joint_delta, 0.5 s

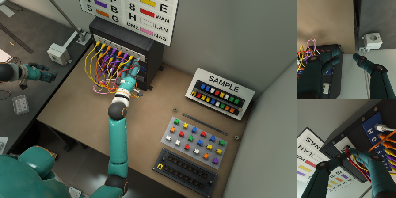R joints 41 10 -11 99 -8 -39 -124, 675 -99 296, 98 20 2, -10 55 -83, 10, tips 0 -4 144, 12 13 144, -12 33 146. L joints 66 82 -60 127 54 -60 -30, 502 253 197, 62 -12 -77, 19 98 1, 31, tips 0 25 145, 12 -23 147, -12 -24 147. Torso joints 480. Base. Camera 162 -395 1171, 40 17 -90, 46 -89 3

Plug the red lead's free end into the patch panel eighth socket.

R497535487536557459493490t500516491i500477488m500500500 L500499500499500499500501t500500500i500500500m500500500 B500500500
